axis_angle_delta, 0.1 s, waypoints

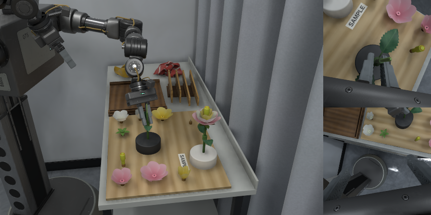R 348 -175 398, 24 37 -90, 70 -70 -10, 110. L 603 -112 132, 32 -44 -84, -80 -60 1, 14. Camera 861 -1045 766, -18 84 -51, 98 21 -1

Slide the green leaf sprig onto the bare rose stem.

right position: 0.0 0.0 0.0
left position: 0.0 0.0 -0.2; rotation: 0.97 -0.13 -0.22 0.4; gripper: 2.8
